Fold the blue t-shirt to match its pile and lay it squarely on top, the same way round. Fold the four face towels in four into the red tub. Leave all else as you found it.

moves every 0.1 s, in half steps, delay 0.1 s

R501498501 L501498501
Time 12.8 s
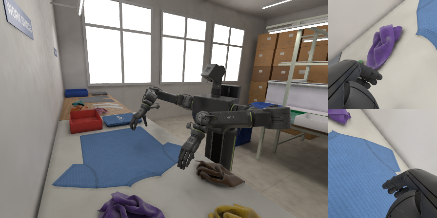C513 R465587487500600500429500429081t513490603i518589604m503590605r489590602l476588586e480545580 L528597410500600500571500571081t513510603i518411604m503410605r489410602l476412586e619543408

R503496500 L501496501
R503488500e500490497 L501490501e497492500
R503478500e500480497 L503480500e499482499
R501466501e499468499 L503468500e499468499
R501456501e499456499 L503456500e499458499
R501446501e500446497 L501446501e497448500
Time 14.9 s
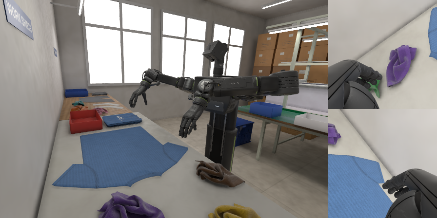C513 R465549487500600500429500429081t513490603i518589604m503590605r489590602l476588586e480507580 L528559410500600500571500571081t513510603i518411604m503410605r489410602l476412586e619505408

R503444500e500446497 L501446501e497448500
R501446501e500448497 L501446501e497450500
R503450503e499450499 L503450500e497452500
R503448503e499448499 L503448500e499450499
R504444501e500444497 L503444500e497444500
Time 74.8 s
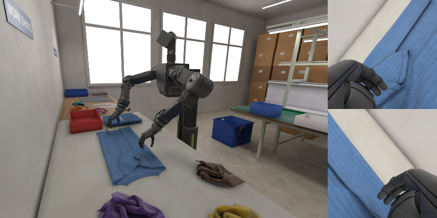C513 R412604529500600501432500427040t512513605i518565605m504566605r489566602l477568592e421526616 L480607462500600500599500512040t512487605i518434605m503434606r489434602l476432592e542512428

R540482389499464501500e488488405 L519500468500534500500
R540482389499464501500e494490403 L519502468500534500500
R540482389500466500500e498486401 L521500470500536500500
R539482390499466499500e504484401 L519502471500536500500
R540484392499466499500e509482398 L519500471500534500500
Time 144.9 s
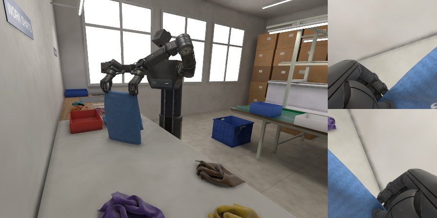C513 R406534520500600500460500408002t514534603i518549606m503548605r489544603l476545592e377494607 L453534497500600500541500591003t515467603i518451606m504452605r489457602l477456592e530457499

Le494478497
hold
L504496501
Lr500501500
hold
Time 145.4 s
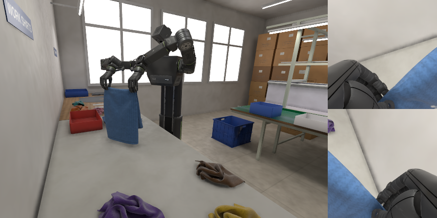C513 R406531520500600500460500408002t514534603i518549606m503548605r489544603l476545592e377490607 L453531497500600500541500591003t515467603i518451606m504452605r489457602l477456592e529454499

hold
hold
hold
hold
hold
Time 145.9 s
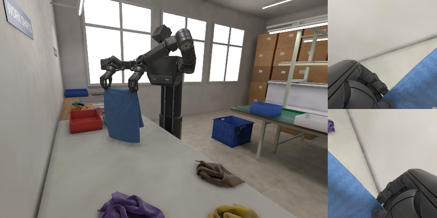C513 R406530520500600500460500408002t514534603i518549606m503548605r489544603l476545592e377490607 L453530497500600500541500591003t515467603i518451606m504452605r489457603l477456592e530454499

hold
hold
hold
hold
hold
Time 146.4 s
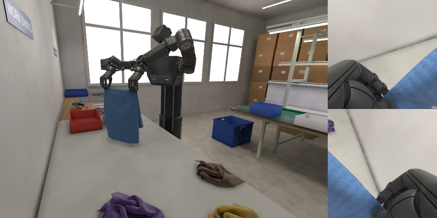C513 R406530520500600500460500408002t514534603i518549606m503548605r489544603l476545592e377490607 L453530497500600500541500591003t515467603i518451606m504452605r489457603l477456592e530454499

hold
hold
hold
hold
hold
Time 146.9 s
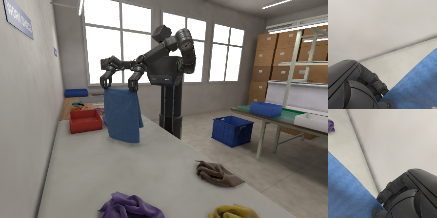C513 R406530520500600500460500408002t514534603i518549606m503548605r489544603l476545592e377490607 L453530497500600500541500591003t515467603i518451605m504452605r489457603l477456592e530454499

Lt500483493
hold
hold
Li499513495
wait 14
B499500499
B493498494
B484496485
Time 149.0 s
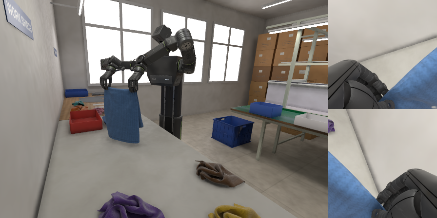C513 R406530520500600500460500409002t514534603i518549606m503548605r489544603l476545592e377490609 L453530497500600500541500591003t516467603i518451606m504452605r489457603l477456592e529454500

B473494474
L503494514497500500500 B462493465
B453491456
B445490449
B439489443
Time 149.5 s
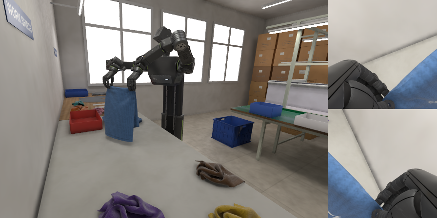C513 R402530551500600500449500414002t514534603i518549606m503548605r489544603l476545592e385490647 L446530523500600499551500586003t516467603i518451606m504452605r489457603l477456592e521454518

Rl500499500 Lm500506497 B435489439
B432488436
B430488435
Lm500505498 B431488435
B433489437
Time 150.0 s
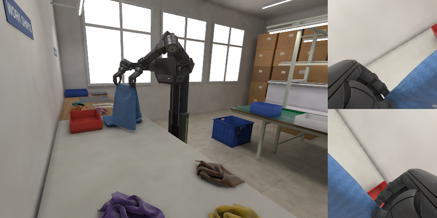C513 R404530609500600500431500427002t514534603i518549606m503548605r489544603l476544592e409490707 L441530572500600499569500572003t516467603i518451606m503453605r489457603l477456592e513454551

B437489441
B442490446
B450491453
B458492461
B468493469
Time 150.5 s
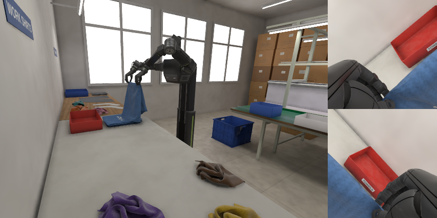C513 R419530662500600500418500443002t514534603i518549606m503548605r489544603l476544592e439490750 L447530618500600499583501556002t516466603i518451606m503453605r489457603l477456592e512454579

B478495478
B488497489
Lr500501500
hold
hold
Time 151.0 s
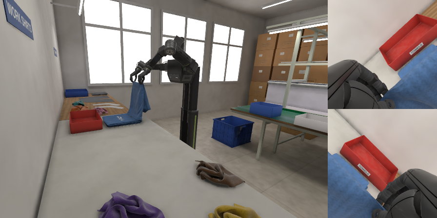C513 R422530672500600500415500447002t514534603i518549606m503548605r489544603l476544592e446490759 L449530627500600499585501553002t516466603i518451606m503453605r489458603l477456592e513454585

hold
hold
hold
hold
hold
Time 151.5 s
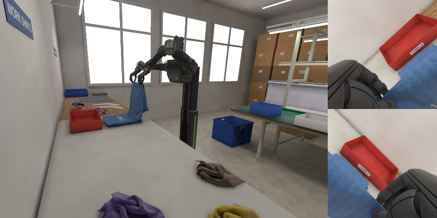C513 R422530672500600500415500447002t514534603i518549606m503548605r489544603l476544592e447490760 L449530627500600499585501553002t517466603i518451606m503453605r489458603l477456592e512454585

hold
hold
hold
hold
hold
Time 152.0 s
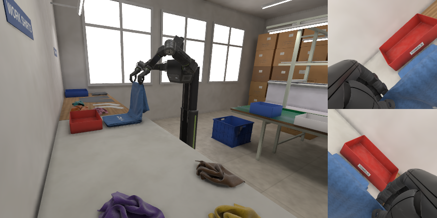C513 R422530671500600500415500447002t514534603i518549606m503548605r489544603l476544592e447490760 L448530626500600499585500553002t517466603i518451606m503453605r489458603l477456592e513454585

hold
hold
hold
hold
hold
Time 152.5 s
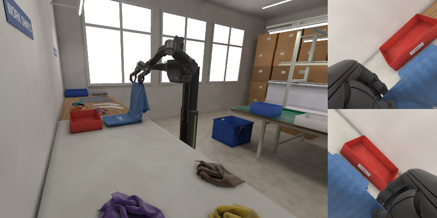C513 R422530671500600500415500447002t514534603i518549606m503548605r489544603l476544592e447490760 L448530626500600499585500553002t517466603i518451606m503453605r489458603l477456592e513454585

hold
hold
hold
hold
hold
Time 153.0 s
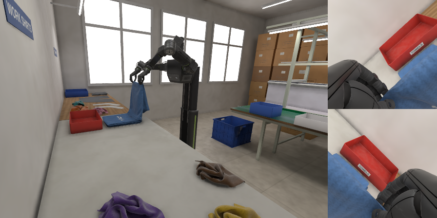C513 R422530671500600500415500447002t514534603i518549606m503548605r489544603l476544592e447490760 L448530626500600499585500553002t517466603i518451606m503453605r489458603l477456592e513454585

hold
hold
hold
hold
hold
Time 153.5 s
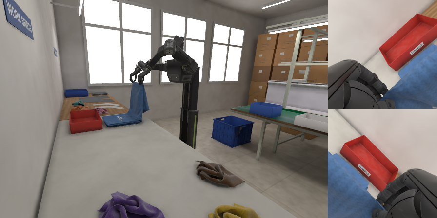C513 R422530671500600500415500447002t514534603i518549606m503548605r489544603l476544592e447490760 L448530626500600499585500553002t517466603i518451606m503453605r489458603l477456592e513454585

hold
hold
hold
hold
hold
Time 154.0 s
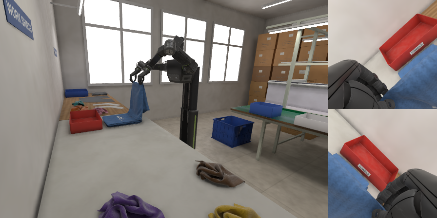C513 R422530671500600500415500447002t514534603i518549606m503548605r489544603l476544592e447490760 L448530626500600499585500553002t517466603i518450606m503453605r489458603l477456592e513454585

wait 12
R510506504500502500500 L509506503500502500500
R516514510499504501500 L514514505500504500500
R517520511 L516520507
R514522508500504500500 L513522507
R507522501 L506522503
R500524497 L500524497
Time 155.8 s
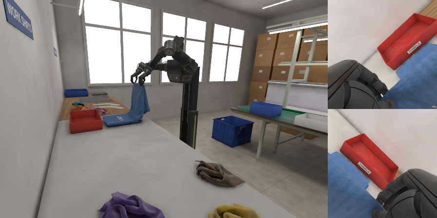C513 R424534673500600500414500449002t514534603i518549606m503548605r489544603l476544592e448491761 L450534628500600499586501551002t517466603i518450606m503453605r489458603l477456592e511456585

R494524494 L494526492
R489524492 L490526490
R484522488 L484524488
R480524486 L480522486
R476522482 L474522484501500501500
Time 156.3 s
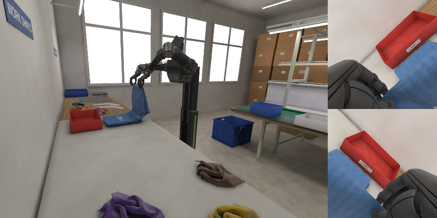C513 R421540671500600500414501449002t514534603i518549606m503548605r489544603l476544592e447493759 L447540626500600499586500551002t517466603i518450606m503453605r489458603l477456592e509460585

R471522481 L471524481e490542487
R467524479 L468526478e488544489
R466528478 L467528477e487546490
R464532477 L464530477e487552490
R464534477 L464534477e487558490
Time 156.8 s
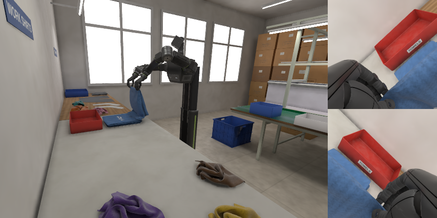C513 R414545667501600500414501449002t514534603i518549606m503548605r489544603l476544592e444496755 L440545622500600500586500551002t517466603i518450606m503453605r489458603l477456592e507468583

R464536477 L464536477e487558493
R464538477 L464538474e486544503
R464540477 L464540477e486542506
R463540478 L464542477e486548506
R463540478 L464542477e486562503
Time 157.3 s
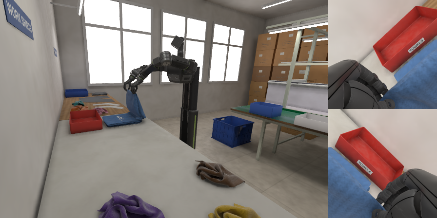C513 R406553662501600500414501449002t514534603i518549606m503548605r489544603l476544592e441499748 L432553617500600500586500551002t517466603i518450606m503453605r489458603l477456592e504478583

R463542478 L464542477
R464542477 L464542477
R464542477 L464542477
R464542477 L464542477
R464542477 L464542477
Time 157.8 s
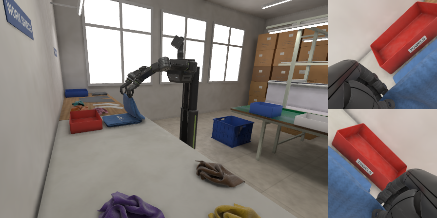C513 R398562658501600500414501449002t514534603i518549606m503548605r489544603l476544592e440503741 L423562612500600500586500551002t517466603i518450606m503453605r489458603l477456592e502488585

R464544477 L464544477
R466540478 L467542477
R476528485 L477530484
hold
hold
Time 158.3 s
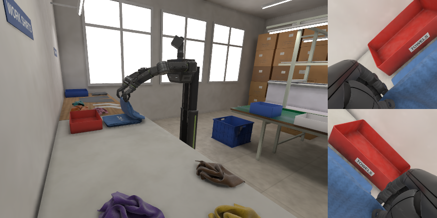C513 R391570654501600500414501449002t514534603i518549606m503548605r489544603l476544592e439507735 L417570609500600500586500551002t517466603i518450606m503453605r489458603l477456592e500495588

hold
hold
hold
hold
hold
hold
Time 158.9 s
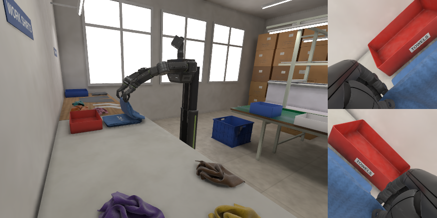C513 R391570654500600500414500449002t514534603i518549606m503548605r489544603l476544592e439507735 L417570609500600500586500551002t517466603i518450606m503453605r489458603l477456592e500495588

hold
hold
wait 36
R506498500 L506498500 B501500500
R507498501 L507498501 B502500500
R509498503 L510498501 B504500500
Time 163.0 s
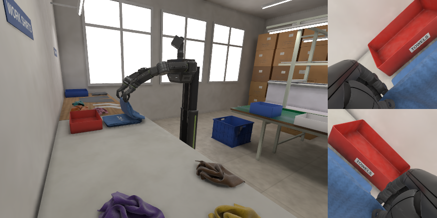C513 R391570654500600500414500449002t514534603i518549606m503548605r489544603l476544592e438507734 L417570609500600500586500551002t517466603i518450606m503453605r489458603l477456592e499495588

R513498504 L513498504 B505500500
R514498505 L514498505 B506500499
R519498507 L519498507 B507500499
R521498509e502494513 L523498508 B508500500
R526498511e502494513 L524498509e501492496 B509500500
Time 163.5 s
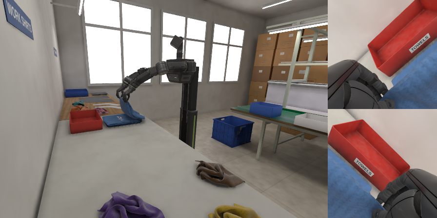C513 R390570654500600500414500449002t514534603i518549606m503548605r489544603l476544592e436507735 L416570609499600500586500551002t517466603i518450606m503453605r489458603l477456592e497494585

R526498511 L526500511 B511500499
R529498511 L529498514 B512500499
R529500514 L531498513 B513500499
R533500515 L533498515 B513500499
R536498515 L536498515 B514500499
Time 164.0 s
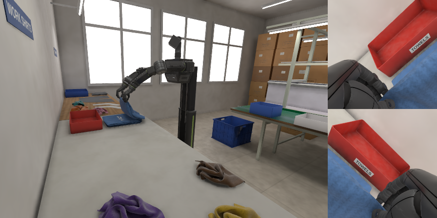C513 R390570654500600500414500449002t514534603i518549606m503548605r489544603l476544592e432506736 L416570609499600500586500551002t517466603i518450606m503453605r489458603l477456592e493492580

R539498518 L537498516 B515499500
R539498518500498500500 L539498518 B516499499
R537498519 L540500519e501494496 B516500499
R539498520 L540500519 B517500499
R541498518e508498521 L543498519 B517500499
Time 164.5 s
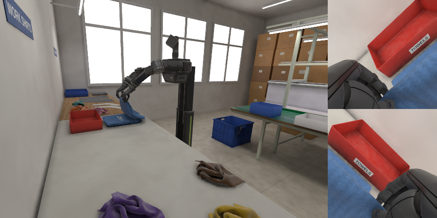C513 R390570654500600500414500449002t514534603i518549606m503548605r489544603l476544592e427506738 L416570609499600500586501551002t517466603i518450606m503453605r489458603l477456592e487491574

R543498519e508494521 L543498519 B517500499
R543498519 L544498520499498499500 B517500499
R544498520 L544498520 B518500499
R543498519 L544498520 B518500499
R541500520 L541500520 B518500499
